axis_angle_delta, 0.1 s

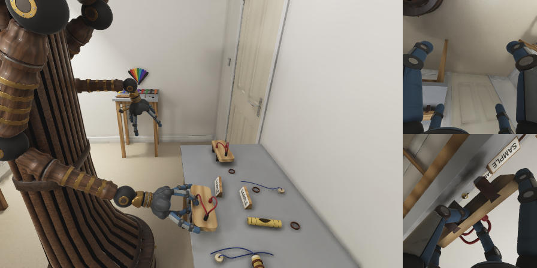R 497 -244 77, 96 2 -26, 26 0 96, 13, tips 0 -14 177, 125 0 173, -1 19 179, -120 0 175. L 238 425 164, 23 26 -94, -87 48 -8, 195, tips 0 110 179, 110 0 179, 0 -110 179, -110 0 179. Base. Camera 401 -904 757, 14 88 -45, 99 -13 6

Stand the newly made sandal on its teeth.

right position: -0.3 -0.1 -1.4; rotation: 0.00 -1.00 0.00 4.6; gripper: 0.0; thumb: 0.0 2.4 -1.6; index: -0.5 0.0 0.3; middle: 0.2 -4.1 -3.1; ring: 0.4 0.0 0.2
left position: 0.0 0.0 0.0; middle: 0.0 0.0 0.0
base: 0.0 0.0 0.0
